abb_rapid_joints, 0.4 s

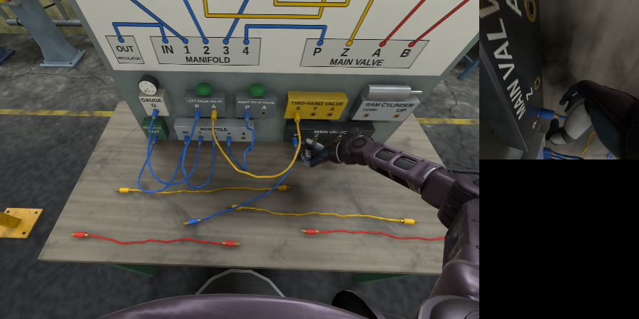R joints 55 50 -87 69 135 -33 106, 567 -190 872, 57 82 -8, -13 -1 -99, 18, tips 14 18 91, 14 61 92, 5 36 62, -8 34 56, -18 33 50. Torso joints 736. Base. Head 2 56. Camera 123 0 1445, 56 2 -83, 3 -100 0
MoveAbsJ [55.2,50.2,-86.9,68.9,135.3,-32.8,106.2], vmax, fine, tool0;
g_MoveTo 17.7;
Set_thumb [13.9,18.2,90.7];
Set_index [14.1,60.6,91.9];
Set_middle [5.4,36.4,62.3];
Set_ring [-8.4,33.6,55.7];
Set_little [-17.8,32.8,49.8];
Set_torso [736.3];
Set_base [0.0,0.0,0.0];
Set_head [1.6,56.0];

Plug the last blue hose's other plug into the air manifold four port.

MoveAbsJ [57.0,61.1,-90.1,84.6,130.1,-28.0,98.5], vmax, fine, tool0;
g_MoveTo 17.9;
Set_thumb [13.9,18.3,90.7];
Set_index [14.2,60.7,92.0];
Set_middle [5.5,36.6,62.2];
Set_ring [-8.5,33.6,55.2];
Set_little [-17.6,32.8,49.7];
Set_base [-0.1,-0.1,0.0];
